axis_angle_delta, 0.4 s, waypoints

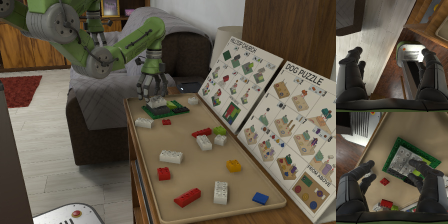R 452 -69 82, -8 -3 -100, 94 33 -9, 76, tips 18 -46 147, 18 45 147, -18 48 147, -18 -48 147. L 393 321 189, 0 0 -100, 0 -100 0, 126, tips 18 74 147, 18 -74 147, -18 -74 147, -18 74 147. Base. Camera -147 -1058 523, 52 75 -41, 83 -56 0

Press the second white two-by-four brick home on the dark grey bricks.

right position: -0.3 0.0 -2.3; rotation: -0.29 0.46 -0.84 0.4; gripper: 7.6; thumb: 0.0 0.0 0.0; index: 0.0 0.0 0.0; middle: 0.0 0.0 0.0; ring: 0.0 0.0 0.0
left position: 0.0 0.0 0.0; rotation: 0.44 -0.90 0.03 0.1
base: 0.0 0.0 0.0
